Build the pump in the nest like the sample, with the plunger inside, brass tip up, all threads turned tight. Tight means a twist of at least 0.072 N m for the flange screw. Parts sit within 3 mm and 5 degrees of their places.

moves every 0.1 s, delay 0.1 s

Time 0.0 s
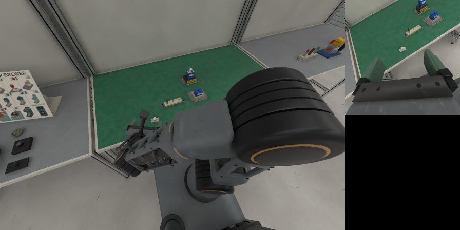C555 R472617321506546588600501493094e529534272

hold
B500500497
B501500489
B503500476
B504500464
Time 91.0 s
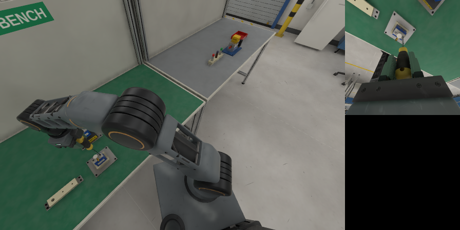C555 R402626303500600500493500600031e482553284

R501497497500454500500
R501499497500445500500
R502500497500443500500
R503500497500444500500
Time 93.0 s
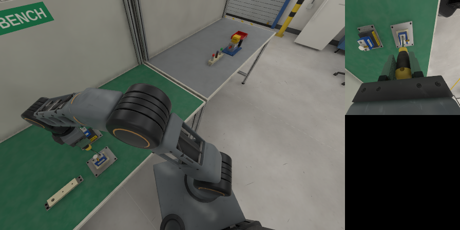C555 R406626305500600500581500442031e484551285

R497500501499447500500
R498502500499467500500
R499503500500488501500
R500503500
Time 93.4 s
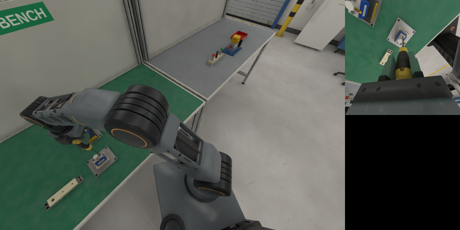C555 R404626305500600500600500509031e483552285

R501502500500504500500
R502502500500524500500
R503501499499545499500
R504501498499556500500
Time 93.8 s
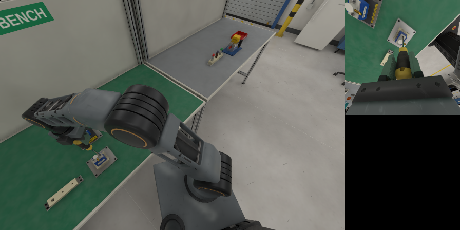C555 R405627305500600500600500495031e483552285

R504501497500558500500
R503501496500557499500
R502501496499557499500
R501501496499558500500
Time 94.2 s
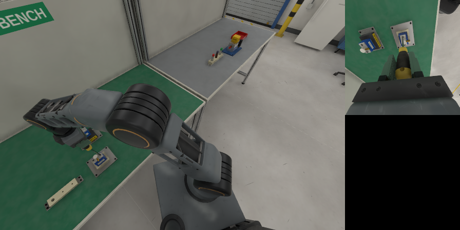C555 R406627304500600501562501422031e484551284

R500501496499558500500
R499501496499558500500
R498501496499558500500
R498501496500557500500
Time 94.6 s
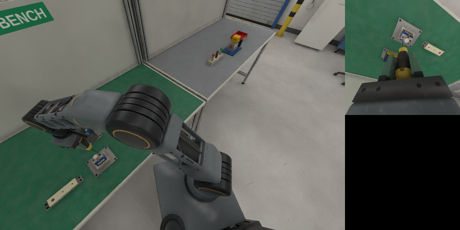C555 R406627303500600500480500402031e484551284

R497501497500557500500
R497501498500557501500
R496501499500557501500
R496501500500557500500
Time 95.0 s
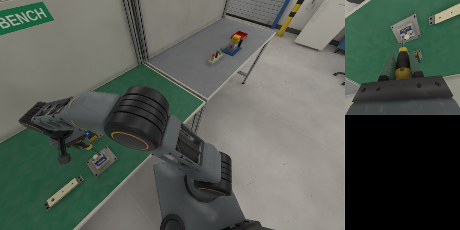C555 R405627302500600500413501451031e483551283

R495501500500558500500
R496501501500557501500
R497501502500557501500
R497501503500558500500
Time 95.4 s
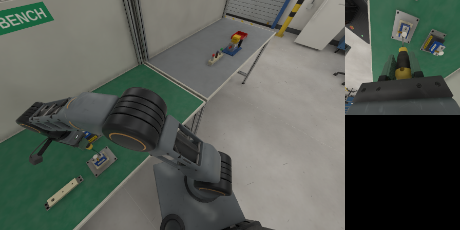C555 R403627301500600500406500535031e482552284

R497501504500558500500
R499501504500558500500
R499501504500554500500
R500501503500534500500
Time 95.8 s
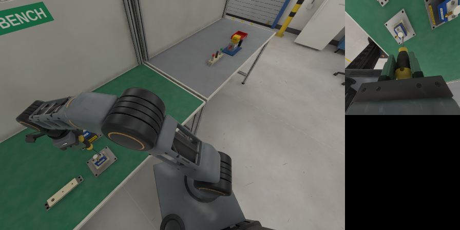C555 R402627303500600500476500597031e481553284

R500501501
hold
hold
R500498500500498500500
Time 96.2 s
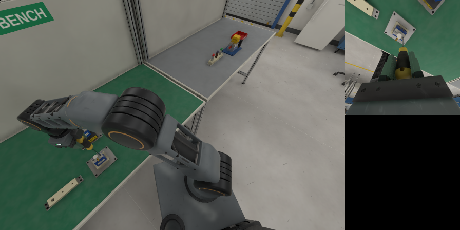C555 R402627303500600500495500600031e481553285

R500495500500493500500
R500494498500475500500
R501497497500457500500
R501499497500449500500
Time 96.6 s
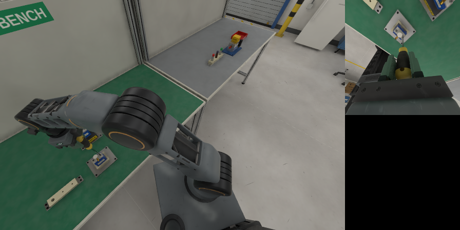C555 R402626303500600500470500595031e481553284

R502500497500448500500
R503500497500448500500
R503500498500448500500
R503500499499448500500
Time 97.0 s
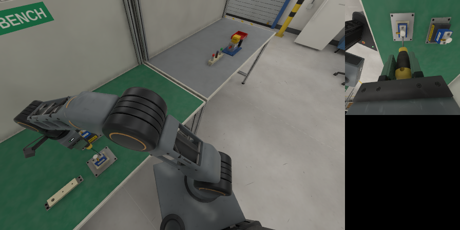C555 R403626302500600500411500546031e482552284

R504499499499448500500
R504499500500447500500
R504499501500448500500
R503500501500448500500
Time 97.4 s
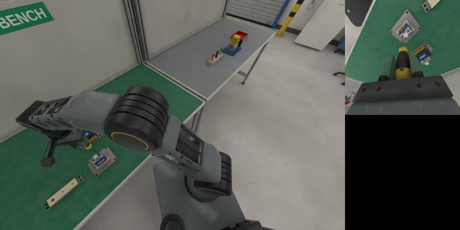C555 R405626301500600500405500469031e483551283

R503500502500448500500
R503500503500448500500
R503500503499447500500
R502500503499447500500
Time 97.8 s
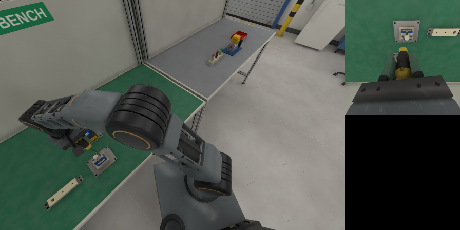C555 R406626302500600500454500411031e484551283

R501500503500451500500
R501501502500470500500
R500503501500489500500
R500504500
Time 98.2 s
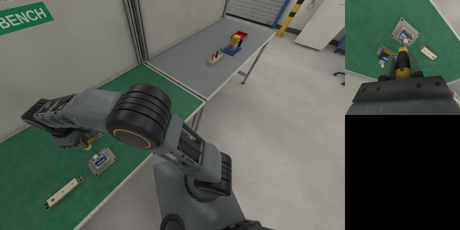C555 R406626303500600500510500400031e485551284

R500503499500504500500
R500502498500524500500
R499501496500546500500
R498501496500555500500
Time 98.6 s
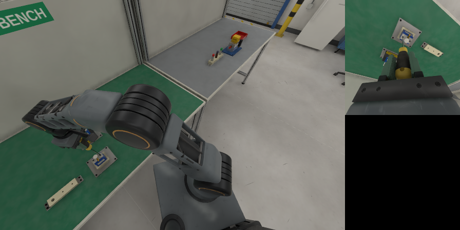C555 R406627303500600501485501401031e484551284

R498501497500557501500
R497501498499558501500
R496501499500559501500
R496501499500559500500
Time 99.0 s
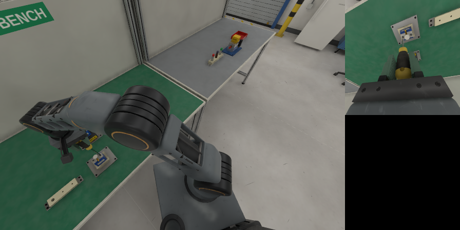C555 R405627301501600500410501456031e483551283

R496501500500559501500
R496501501500560501500
R496501502500556501500
R497501502500536501500
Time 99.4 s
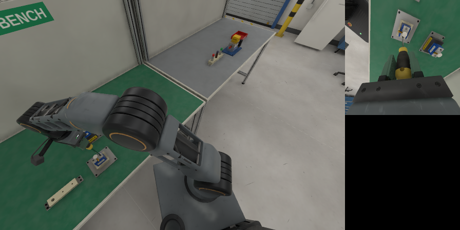C555 R404627301500600500404500529031e482552284

R499501501500515501500
hold
hold
R499500501500498500500
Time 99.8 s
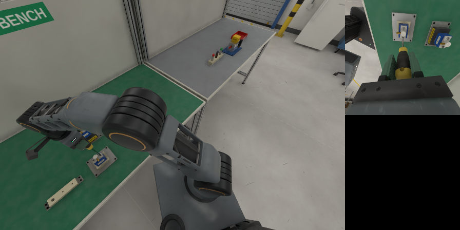C555 R403627302500600500412500547031e482552284

R499499501500495500500
R500491500
R500482500500497501500
R500481500500494501500
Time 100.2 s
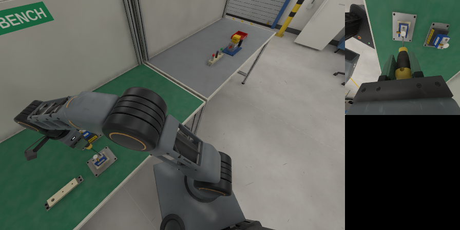C555 R403623302500600500409500542031e483552283

R500486500500490500500
R499492500500479500500
R499496500500468500500
R499499500500459500500
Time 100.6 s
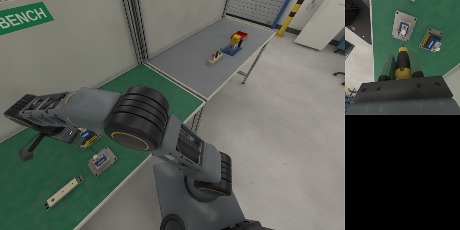C555 R403620302500600500401500513031e483551283

R499499500500454500500
R499499500500451500500
R498499500500450500500
R498499500500451500500
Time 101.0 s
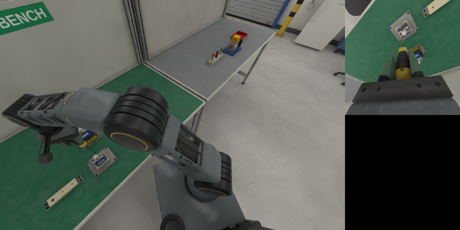C555 R402619302500600500412500453031e483552283

R499499500500451500500
R499499500500450500500
R498499500500450500500
R498499500500451500500
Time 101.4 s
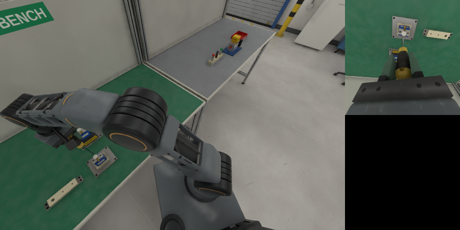C555 R401619301500600500477500403031e482552283

R499499500500451500500
R499499500499451500500
R498499500499450500500
R498499501500451500500
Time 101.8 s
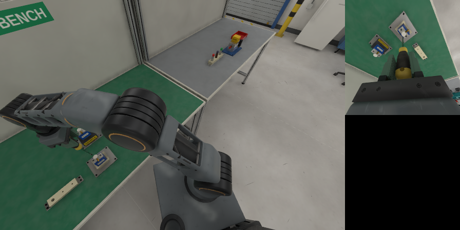C555 R401619301500600500540500409031e482552283

R499499500500451501500
R499499499500450501500
R499498500500450500500
R498499500500451500500
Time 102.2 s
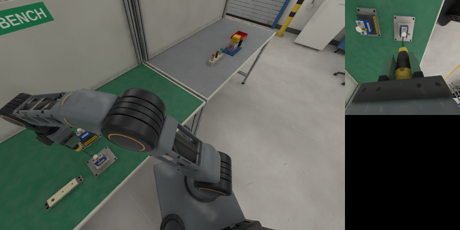C555 R400618301500600500592500460031e482553283

R498499500500451500500
R499499500500450500500
R499499500500450500500
R499499500499451500500
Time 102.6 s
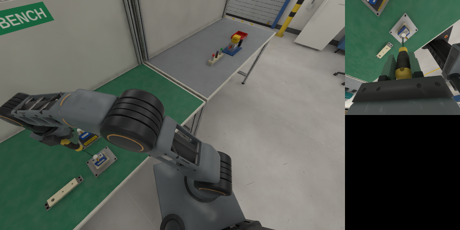C555 R400618301500600500594500533031e481553283

R499499500499453500500
R499500500500462501500
R499501500500472501500
R500505500500482500500
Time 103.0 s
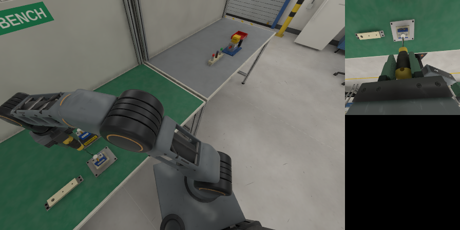C555 R399618301500600500557500582031e481554284

R500509500500491500500
R500508500
hold
hold
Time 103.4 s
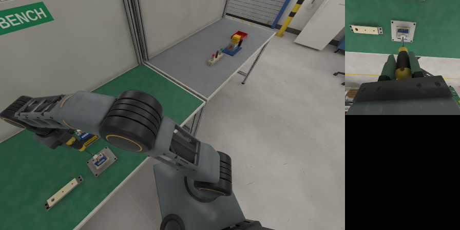C555 R399621301500600500546500589031e480554284

R500500500
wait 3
R497500494
R494501489
R494505490500499499500
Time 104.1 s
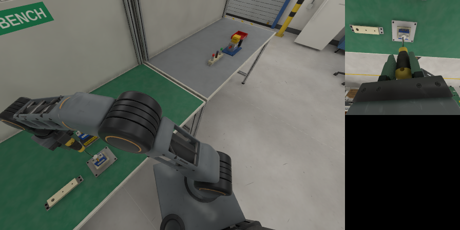C555 R398621300500600500546500589031e479555283

R496509494
R498510497
R500509499
R500506500
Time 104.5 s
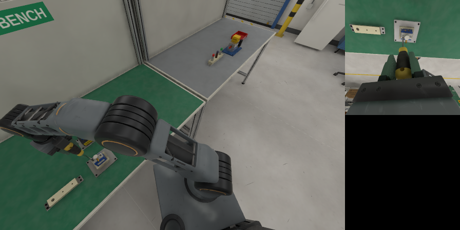C555 R396625297500600500545500589031e477556282

R500505500500504501500
R502503501500523500500
R502503502500543500500
R503503502500553499500
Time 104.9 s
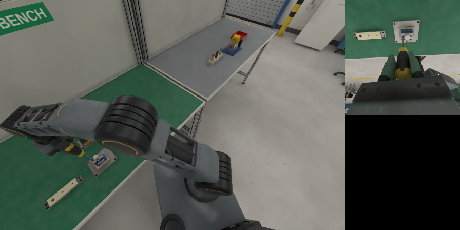C555 R396626298500600500564500577031e477556282

R503503502500556499500
R504502501500556500500
R504502500500556500500
R504502500500555500500
